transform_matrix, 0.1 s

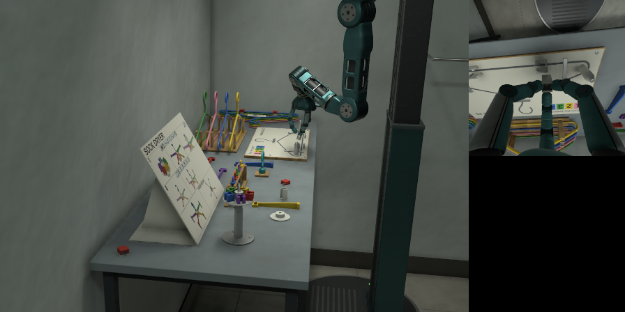R 268 -188 932, 14 -1 -99, 56 83 7, 14, tips 0 -16 152, 14 8 152, -12 7 152. Base. Camera 158 2056 1528, 16 -94 -30, -99 -17 1
matrix: -0.818 0.558 0.139 0.268 0.562 0.827 -0.009 -0.188 -0.120 0.070 -0.990 0.932; gripper: 0.014; thumb: 0.000 -0.016 0.152; index: 0.014 0.008 0.152; middle: -0.012 0.007 0.152
base: 0.000 0.000 0.000

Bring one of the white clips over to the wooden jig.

matrix: -0.872 0.488 0.025 0.256 0.488 0.873 -0.004 -0.195 -0.024 0.008 -1.000 0.922; thumb: 0.000 -0.015 0.152; middle: -0.012 0.006 0.152
